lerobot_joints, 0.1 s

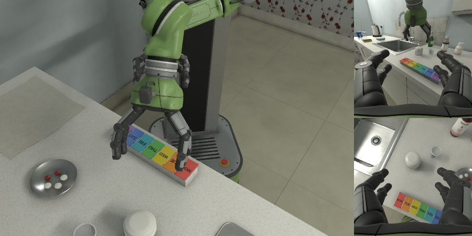R joints -1 4 67 29 144 80 -90, 707 -244 147, 54 -20 -82, -35 -93 0, 103, tips 19 -59 147, 18 59 147, -18 60 147, -18 -60 146. L joints -72 -2 25 58 64 80 -13, 454 -197 133, 100 -8 0, -8 -100 0, 100, tips 18 58 147, 18 -58 147, -18 -58 147, -18 58 146. Torso joints 845. Camera 1104 -253 633, -71 10 -70, 14 99 0
{"right_j1.pos": -0.6, "right_j2.pos": 4.1, "right_j3.pos": 67.4, "right_j4.pos": 29.0, "right_j5.pos": 144.2, "right_j6.pos": 79.9, "right_j7.pos": -89.8, "right_grip.pos": 82, "right_thumb_x.pos": 18.9, "right_thumb_y.pos": -59.4, "right_thumb_z.pos": 146.6, "right_index_x.pos": 18.4, "right_index_y.pos": 59.4, "right_index_z.pos": 146.9, "right_middle_x.pos": -18.4, "right_middle_y.pos": 60.2, "right_middle_z.pos": 146.6, "right_ring_x.pos": -18.4, "right_ring_y.pos": -59.6, "right_ring_z.pos": 146.5, "left_j1.pos": -71.9, "left_j2.pos": -1.7, "left_j3.pos": 25.2, "left_j4.pos": 58.1, "left_j5.pos": 63.6, "left_j6.pos": 79.6, "left_j7.pos": -13.5, "left_grip.pos": 80, "left_thumb_x.pos": 18.4, "left_thumb_y.pos": 58.4, "left_thumb_z.pos": 146.8, "left_index_x.pos": 18.4, "left_index_y.pos": -58.0, "left_index_z.pos": 146.8, "left_middle_x.pos": -18.4, "left_middle_y.pos": -58.2, "left_middle_z.pos": 146.6, "left_ring_x.pos": -18.4, "left_ring_y.pos": 57.6, "left_ring_z.pos": 146.4, "t1.pos": 845.3}

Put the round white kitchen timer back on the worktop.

{"done": true}
